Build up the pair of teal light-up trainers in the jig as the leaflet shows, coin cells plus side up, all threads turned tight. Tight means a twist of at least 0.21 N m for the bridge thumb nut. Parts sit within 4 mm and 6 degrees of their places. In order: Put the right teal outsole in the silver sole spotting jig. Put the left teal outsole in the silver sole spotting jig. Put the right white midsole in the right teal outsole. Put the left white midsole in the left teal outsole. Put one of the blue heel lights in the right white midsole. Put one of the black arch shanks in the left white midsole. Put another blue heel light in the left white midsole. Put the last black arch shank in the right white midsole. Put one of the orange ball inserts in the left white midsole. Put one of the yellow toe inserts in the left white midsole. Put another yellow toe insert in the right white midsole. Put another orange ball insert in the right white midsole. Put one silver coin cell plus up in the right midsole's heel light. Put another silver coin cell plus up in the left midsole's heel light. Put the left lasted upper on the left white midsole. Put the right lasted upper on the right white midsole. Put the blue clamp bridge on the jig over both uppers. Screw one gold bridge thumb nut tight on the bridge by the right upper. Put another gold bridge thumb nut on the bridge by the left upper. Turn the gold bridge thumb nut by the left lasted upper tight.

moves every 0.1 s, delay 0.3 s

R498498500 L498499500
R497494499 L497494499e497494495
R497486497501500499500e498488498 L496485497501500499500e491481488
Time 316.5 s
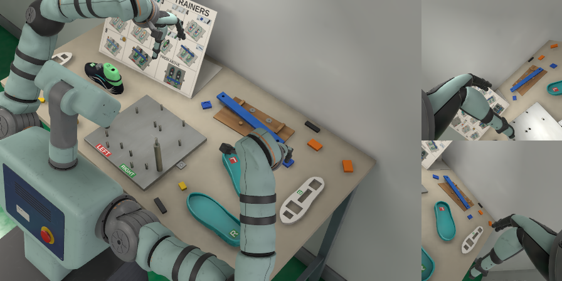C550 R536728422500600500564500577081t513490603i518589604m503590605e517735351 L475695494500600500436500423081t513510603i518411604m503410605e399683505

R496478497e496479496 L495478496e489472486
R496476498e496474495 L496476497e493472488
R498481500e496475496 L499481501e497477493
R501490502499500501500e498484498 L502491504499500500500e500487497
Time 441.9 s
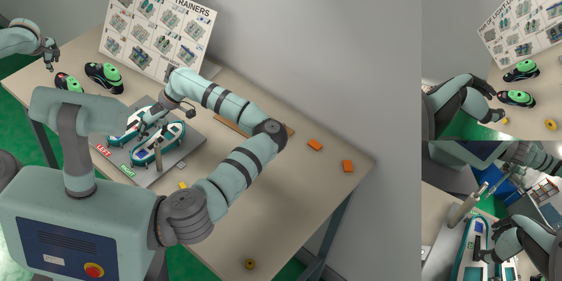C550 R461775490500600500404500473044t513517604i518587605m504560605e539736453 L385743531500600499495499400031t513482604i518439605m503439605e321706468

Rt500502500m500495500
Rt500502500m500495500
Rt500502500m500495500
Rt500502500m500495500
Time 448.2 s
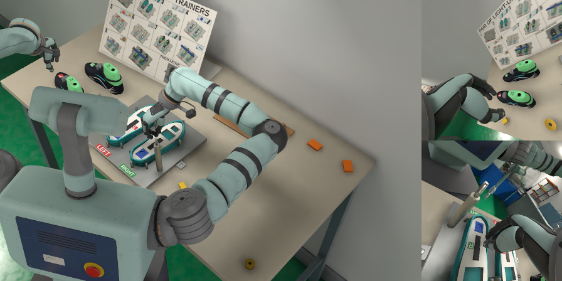C550 R461775490500600500404500473000t513537604i518551605m504542605e539736453 L385743531500600499495499400031t513482604i518439605m503439605e321706468

R550498493500518500500t500481500i500518500m500518500 L543506479500511500500
R556498493500520500500t500486500m500515500 L548507476500513500500
R558498492500522500500t500491500 L550508475500513500500
R558498492500522500500m500504500e522487450 L550508475500513499500
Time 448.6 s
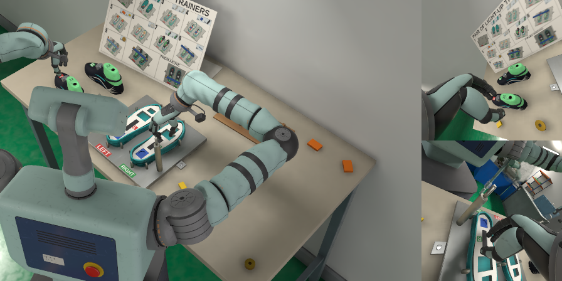C550 R474775488500600500400500490031t512518604i518562605m503560605e551735440 L396745526499600499485499401031t513482604i518439605m503439605e326704473

R558498493499521500500e516486453 L550508475500514499500
R557498493499522499500e511486456 L549509475500514499500e537495520
R557498493500522499500 L550509475500513499500e539495519
R557497492500521500500 L550508475500513499500
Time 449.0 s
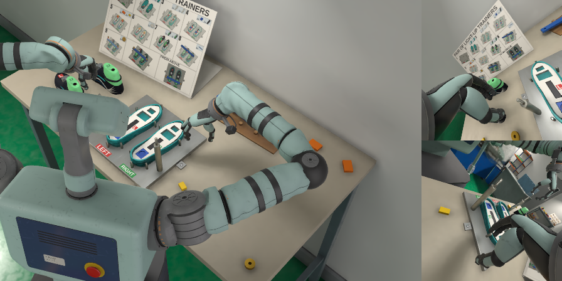C550 R500774485499600501403499524053t512507604i518572605m503572605e561730417 L419749515499600500466499406031t513482604i518439605m503439605e339701482

R558497492500522500500 L549508475500514499500
R557498493500522499500 L549508475500514499500
R557498493500522499500 L549508475500514499500
R557497493500522499500 L548509474500513499500
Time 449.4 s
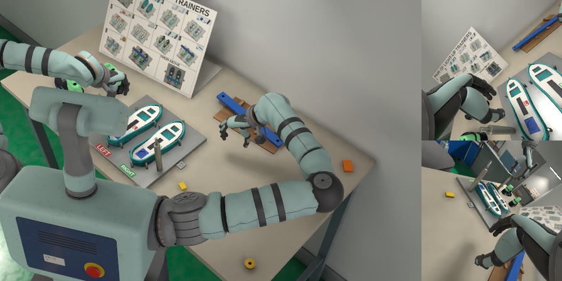C550 R526774482499600500416499554054t512506604i518572605m503573605e562723399 L441754504499600500447499415031t513482604i518439605m503439605e357700490

R557497493499522499500 L547509472500513499500
R556497493499521499500 L546508469500514499500
R556497493500522499500 L542508465500514498500
R556498492500522499500 L535508460500513498500
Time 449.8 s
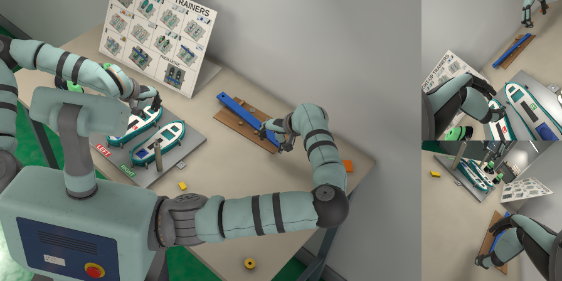C550 R552773479499600500440499580054t512506604i518572605m503573605e561718390 L463758492499600500431499428031t513482604i518439605m503439605e378702493

R556497492500522499500 L526509454500512499500
R556497493500522499500 L512511450500510499500
R554500494500521499500 L501517452500508499500
R548506494500519499500 L496527464500506499500
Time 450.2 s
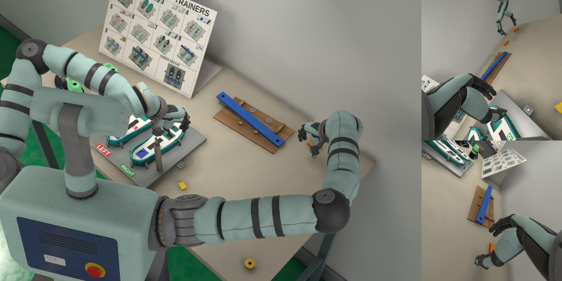C550 R578773476499600500469500595054t512506604i518572605m503573605e561718388 L481763476499600500418499443031t513482604i518439605m503439605e396704491

R538512496500515499500 L496532478
R520516499500509499500 L498527490499501500500
R506515500 L499517497
L498507499
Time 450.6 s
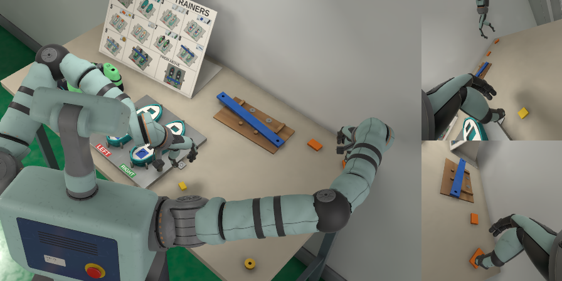C550 R602775473499600500499500600054t512506604i518572605m503573605e562722392 L482773458500600501412500453031t513482604i518439605m503439605e405708489

R498500499
hold
hold
hold
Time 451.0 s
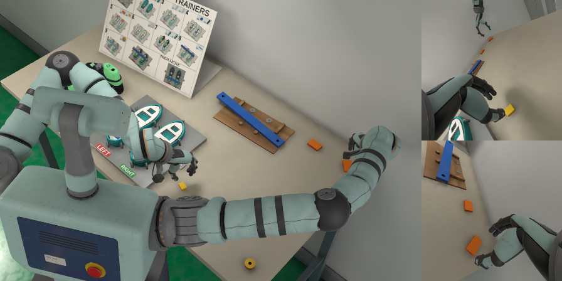C550 R606780473499600500505500600054t512506604i518572605m503573605e563724392 L482780456500600500412500453031t513482604i518439605m503439605e406711490

hold
R497497500 L498499500
R496497500
hold
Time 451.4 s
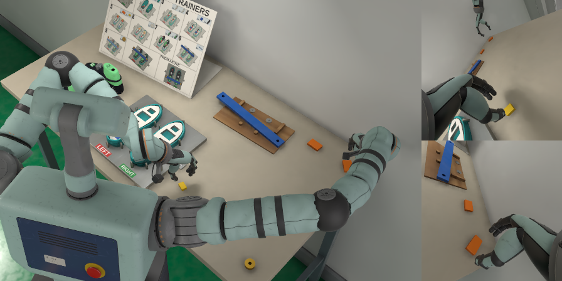C550 R606780473500600500504500600054t512506604i518572605m503573605e563724393 L482780456500600500412500453031t513482604i518439605m503439605e406711490

hold
R499499500 L498500500
R497506501 L498507499
R496513502 L497514499
